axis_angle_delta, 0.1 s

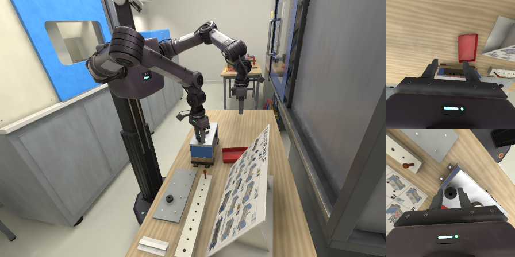R 447 -93 148, 0 0 -100, -85 53 0, 37. L 589 105 238, 0 0 -100, 25 -97 0, 62. Base. Camera 806 -739 624, -45 75 -49, 88 47 -10

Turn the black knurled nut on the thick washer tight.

right position: 0.0 0.0 0.0; rotation: 0.00 0.00 1.00 27.5
left position: 0.0 0.0 0.0
base: 0.0 0.0 0.0
